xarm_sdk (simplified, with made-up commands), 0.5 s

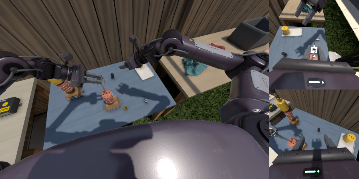R 533 -33 360, 52 55 -65, 72 -69 0, 68. L 442 121 358, 8 -78 -61, -99 -10 0, 23. Base. Camera 122 -12 741, 50 -10 -86, -19 -98 0
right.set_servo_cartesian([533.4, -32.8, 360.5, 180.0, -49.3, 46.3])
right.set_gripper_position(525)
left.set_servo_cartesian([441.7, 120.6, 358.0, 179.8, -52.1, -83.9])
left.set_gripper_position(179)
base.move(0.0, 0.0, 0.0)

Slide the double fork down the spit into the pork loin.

right.set_servo_cartesian([533.4, -32.7, 360.5, 180.0, -49.3, 46.3])
left.set_servo_cartesian([442.3, 121.4, 270.3, 179.8, -52.1, -83.9])
left.set_gripper_position(1)
